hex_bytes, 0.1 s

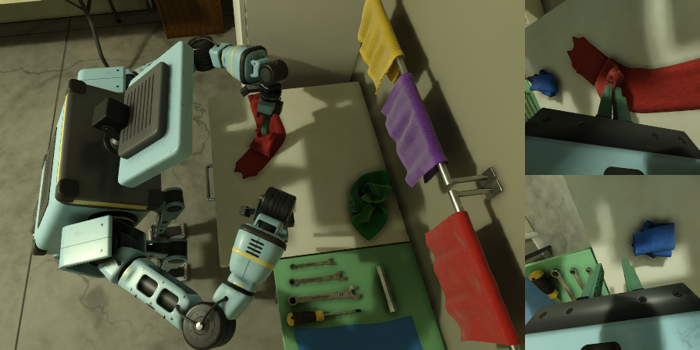R 29 990 308, 0 100 -1, -8 1 100, 33. L -1 1023 685, -13 91 -39, 28 41 87, 5. Base. Camera 1212, -1 90 45, 100 1 0

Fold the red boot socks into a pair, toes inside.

800800800800800800B377F185883682B7EE7E0F22800800800
